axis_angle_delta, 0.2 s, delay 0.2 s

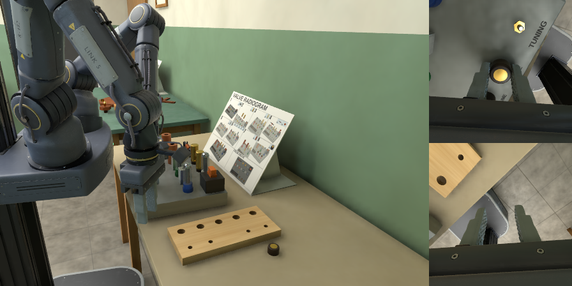R 283 -419 163, 0 0 -100, -45 -89 0, 38. L 295 -105 71, 0 0 -100, -92 -40 0, 28. Base. Camera 292 -1012 538, 21 91 -35, 97 -22 1

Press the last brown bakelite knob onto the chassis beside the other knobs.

right position: 0.0 0.0 0.0
left position: 0.0 0.0 0.0; rotation: 0.36 -0.71 -0.61 0.2; gripper: 4.1
base: 0.0 0.0 0.0
